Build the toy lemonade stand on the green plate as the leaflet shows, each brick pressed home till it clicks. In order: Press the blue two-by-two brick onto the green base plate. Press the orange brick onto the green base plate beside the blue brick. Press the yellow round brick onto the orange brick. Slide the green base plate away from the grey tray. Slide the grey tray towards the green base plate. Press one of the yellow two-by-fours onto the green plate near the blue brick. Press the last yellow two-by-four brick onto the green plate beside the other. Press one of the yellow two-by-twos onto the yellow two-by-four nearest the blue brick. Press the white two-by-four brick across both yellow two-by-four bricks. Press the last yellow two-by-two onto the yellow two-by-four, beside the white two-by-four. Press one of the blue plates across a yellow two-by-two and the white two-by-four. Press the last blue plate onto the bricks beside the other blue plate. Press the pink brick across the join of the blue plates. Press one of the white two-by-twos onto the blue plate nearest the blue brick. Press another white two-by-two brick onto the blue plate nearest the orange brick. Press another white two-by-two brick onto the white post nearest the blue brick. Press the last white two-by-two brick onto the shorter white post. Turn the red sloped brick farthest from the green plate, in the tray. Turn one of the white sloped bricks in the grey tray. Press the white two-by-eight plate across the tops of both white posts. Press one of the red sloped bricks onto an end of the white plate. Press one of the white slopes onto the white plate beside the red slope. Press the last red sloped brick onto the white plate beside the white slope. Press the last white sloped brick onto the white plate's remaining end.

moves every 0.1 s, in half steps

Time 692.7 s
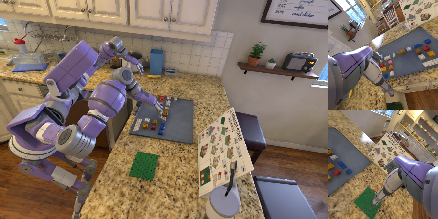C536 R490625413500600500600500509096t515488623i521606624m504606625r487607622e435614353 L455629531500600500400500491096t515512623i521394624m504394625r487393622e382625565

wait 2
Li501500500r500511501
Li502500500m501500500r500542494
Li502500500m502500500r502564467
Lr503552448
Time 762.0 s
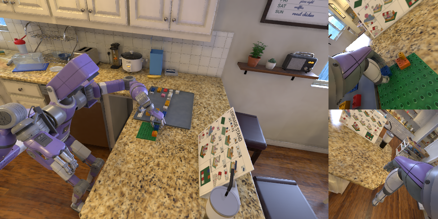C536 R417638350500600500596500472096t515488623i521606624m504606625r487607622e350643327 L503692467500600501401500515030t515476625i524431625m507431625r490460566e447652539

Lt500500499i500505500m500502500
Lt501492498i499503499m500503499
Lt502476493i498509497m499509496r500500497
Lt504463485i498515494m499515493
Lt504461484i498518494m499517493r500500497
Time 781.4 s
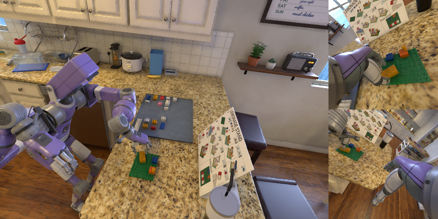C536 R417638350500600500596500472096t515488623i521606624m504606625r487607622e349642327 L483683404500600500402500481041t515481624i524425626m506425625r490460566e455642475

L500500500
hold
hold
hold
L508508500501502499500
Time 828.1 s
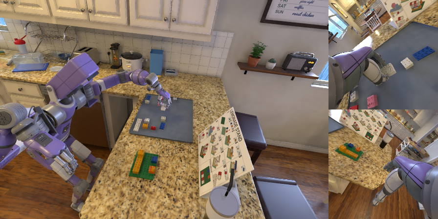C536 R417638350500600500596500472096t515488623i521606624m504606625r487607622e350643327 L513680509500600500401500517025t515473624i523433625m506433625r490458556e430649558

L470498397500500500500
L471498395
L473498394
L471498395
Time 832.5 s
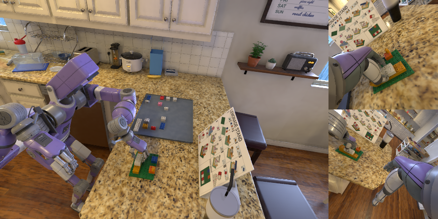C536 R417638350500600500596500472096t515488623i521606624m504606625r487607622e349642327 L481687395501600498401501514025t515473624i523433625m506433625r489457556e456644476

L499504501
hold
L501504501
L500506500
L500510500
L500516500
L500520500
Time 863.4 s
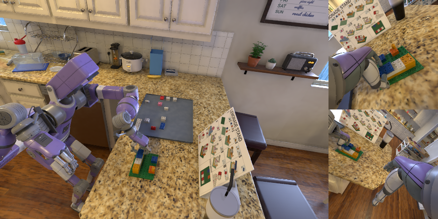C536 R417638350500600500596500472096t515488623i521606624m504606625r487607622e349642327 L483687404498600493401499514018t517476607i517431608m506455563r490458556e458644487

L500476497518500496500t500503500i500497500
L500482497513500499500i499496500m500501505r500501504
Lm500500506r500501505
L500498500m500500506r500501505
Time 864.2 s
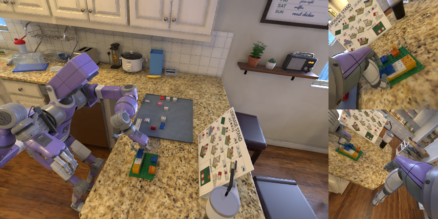C536 R417638350500600500596500472096t515488623i521606624m504606625r487607622e349642327 L483684403500600500401500514017t517476607i517430608m506457574r490460566e457641483

Li501511500
Li501505500
Lt500497500i500503500
Lt499506500i500502499
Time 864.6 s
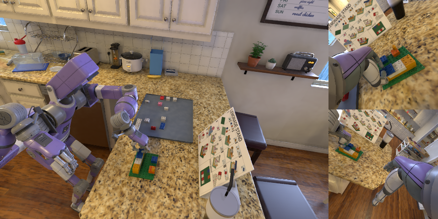C536 R417638350500600500596500472096t515488623i521606624m504606625r487607622e349642327 L483684403500600500401500514003t518466606i518440608m506457574r490460566e457641483

Lt500503499i501506498m500500498r500500498
Lt500499500i500501500m500500501r500499500
Lt500497500r500499500
Lt500496501r500500501
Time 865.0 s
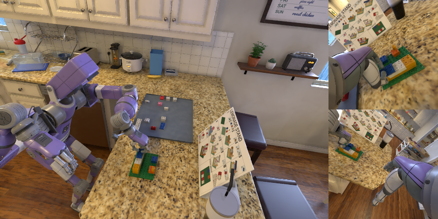C536 R417638350500600500596500472096t515488623i521606624m504606625r487607622e349642327 L483684403500600500401500514002t517467606i518442608m506457574r490459566e457641483

Lt500499499i500502499m500499500
Lt500499500i500500499
Lt500499500i500499500
L500502500i500499501
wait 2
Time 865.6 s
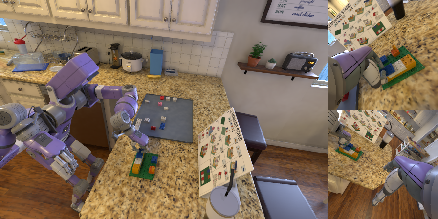C536 R417638350500600500596500472096t515488623i521606624m504606625r487607622e349642327 L483684403500600500401500514001t518465606i518441608m506456574r490460566e457641483

L500502500
L500504500
L500506500
L500508500
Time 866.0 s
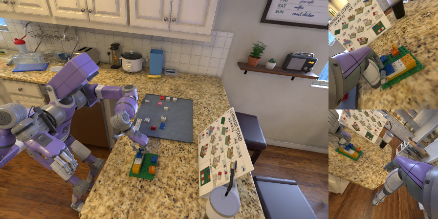C536 R417638350500600500596500472096t515488623i521606624m504606625r487607622e349642327 L483685403500600500401500514001t518465606i518441608m506456574r490460566e457641483

L500512500
L500516500
L500520500
L499526501
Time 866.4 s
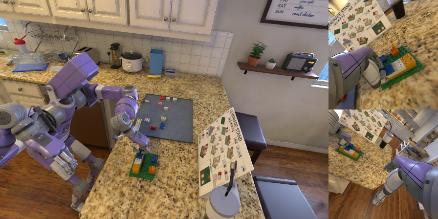C536 R417638350500600500596500472096t515488623i521606624m504606625r487607622e349642327 L483686403500600499401500514000t518464605i519442607m506456574r490460566e457642483

L499530501i499499501
L499534501t500501501
L499540501t500498500i500502501m500500499r500500499
L499544501t501494499i501505500m500500497r500500497
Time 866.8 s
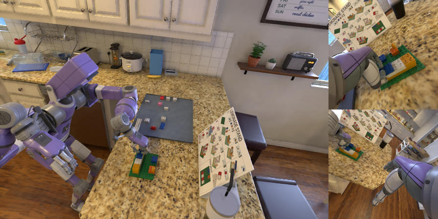C536 R416638350500600500596500472096t515488623i521606624m504606625r487607622e349642327 L483687404501600498401501514000t517464603i519442604m506456573r490460566e458643483

Lt501492498i501507499e501512499
L497540500506502503500i501506500m500500497r500500497
Lt500498501i500505502m500500497r500500497
Lm500500497
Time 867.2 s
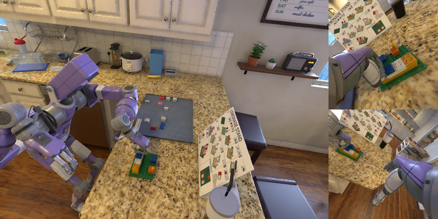C536 R417638350500600500596500473096t515488623i521606624m504606625r487607622e350643327 L484688404501600499401502514000t518458601i520446601m506456569r490460562e458643484

L493530499t500499502i500503503r500500498
L493516499t500501503i499500505m500501500r499500500
L493500499t500506505i499496506m500500502r500500503
L494488500t499509505i498494506r500500505
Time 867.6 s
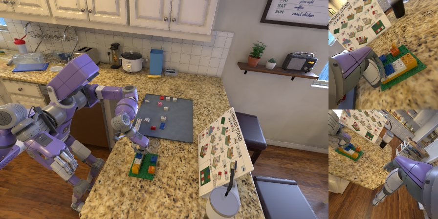C536 R417638350500600500596500472096t515488623i521606624m504606625r487607622e349643327 L483687404500600500401500514000t518461604i519444605m506456569r490460562e457642483

L496478499t499509504i498493505m500500502
L499472499m500500502
L500472500t500502500m500500502r500500501
L500474500m500500502e497482500
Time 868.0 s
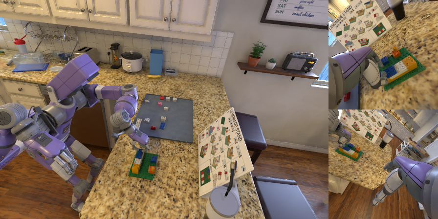C536 R417638350500600500596500473096t515488623i521606624m504606625r487607622e349643327 L483682404500600501401500514005t517468606i518438608m506456572r490460566e457640483

Re500496500 L500476500m500500502e494480500
L500486500i500501499m500500502
hold
hold
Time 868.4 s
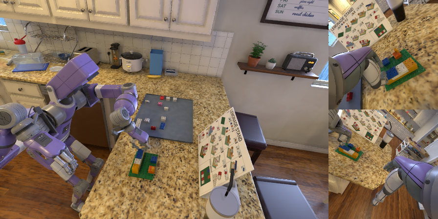C536 R417638350500600500596500472096t515488623i521606624m504606625r487607622e349642327 L483679404500600501401500515005t518468606i518439608m507456574r490460566e456637483

hold
L506496514t500503500i500497500
L511494531t499509500i499491500
L517494551t499512501i499487500
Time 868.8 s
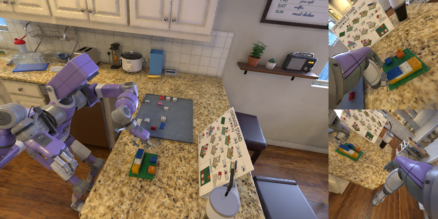C536 R417638349500600500596500472096t515488623i521606624m504606625r487607622e349642327 L484678407500600501401500514010t517471606i518436608m506456574r490460566e457637486

L524496566i499490500
L531500582500502500500t499505500i499495500
L533502592e499506592
L533506597499502501500e493506592
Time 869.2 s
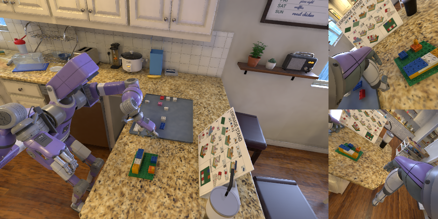C536 R417638350500600500596500472096t515488623i521606624m504606625r487607622e349642327 L491678426500600500401500516024t516480606i516426608m506456574r490460566e458639503

L534510596e488510589
L537514599e482516592
L536512597500502500500e478516585
L534512596e475514576
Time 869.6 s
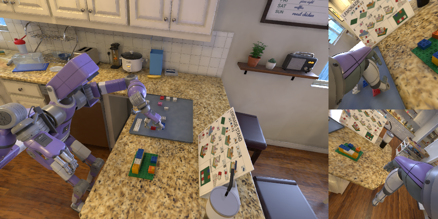C536 R417638350500600500596500473096t515488623i521606624m504606625r487607622e349642327 L498680445500600500401500517024t516480606i516426608m506456574r490460566e454642523

L533512595
L532512590500502500500
L532514588
L527512575
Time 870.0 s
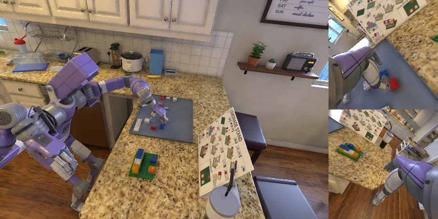C536 R417638350500600500596500472096t515488623i521606624m504606625r487607622e349642327 L506684467500600500402500518024t516480606i516426608m506456574r490460566e448646537

L523510565
L519512549500502500500
L513514535e486502520
L507508518
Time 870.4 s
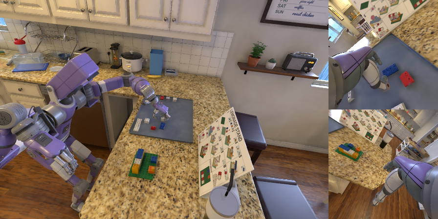C536 R417638350500600500596500472096t515488623i521606624m504606625r487607622e349642327 L509686477500600500402500519024t516480606i516426608m506456574r490460566e443647544

hold
hold
hold
L508518491
L517534483500498500500
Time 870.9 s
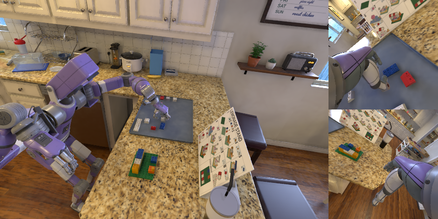C536 R417638350500600500596500472096t515488623i521606624m504606625r487607622e349642327 L510686477500600500402500519024t516480606i516426608m506456574r490460566e444648544

L517548486
L510552490
L503544497
L501534499
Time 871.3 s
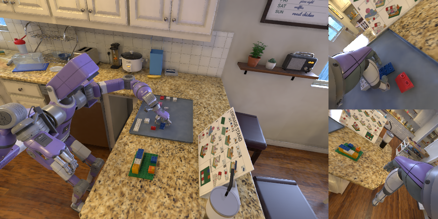C536 R417638350500600500596500472096t515488623i521606624m504606625r487607622e349642327 L513698475500600500402500518024t516480606i516426608m506456574r490460566e445652542

L500518500
hold
Li500499501
hold
Lt501498500i500502501
Lt501496500i500504501
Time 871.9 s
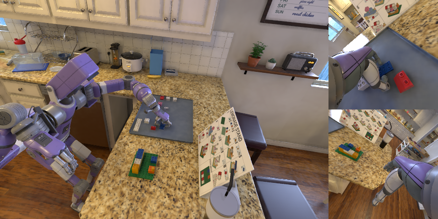C536 R417638350500600500596500472096t515488623i521606624m504606625r487607622e349642327 L513699475500600499402501518023t516480606i517427607m506456574r490460566e445653542

hold
Lt501496500i501505500
Li500504500
Lt500498500i500504500
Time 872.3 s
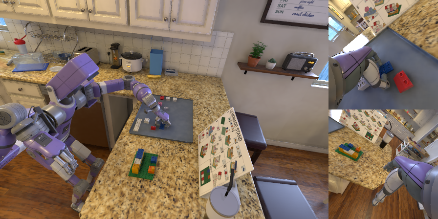C536 R417638350500600500596500472096t515488623i521606624m504606625r487607622e349642327 L513699474500600499402500518016t517476606i517432607m506456574r490460566e445653542

Lt500501500i500501500
Lt500498499i501503499m500500498r500500498
Lt500494498i501506498m500500497r500500497
Lt500492498i501507498m500500497
Lt501491498i501509498m500500497r500500497
Lm500500497r500500497
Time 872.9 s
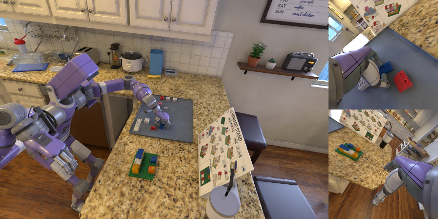C536 R417638350500600500596500472096t515488623i521606624m504606625r487607622e349642327 L513699474500600499402500518016t517475606i517432607m507456571r490460563e445653542

Lm500500497
Lm500500497r500500497
hold
Lm500500497r500499497
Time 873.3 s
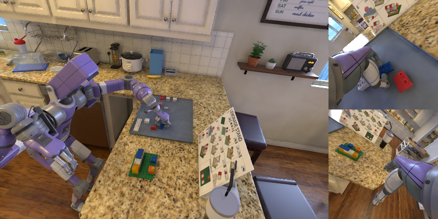C536 R417638350500600500596500472096t515488623i521606624m504606625r487607622e349642327 L513699474500600499402500518015t517475606i517432607m507456567r490460559e445653542

hold
Li502510496m500500497r500499498
L500502500
L500490500
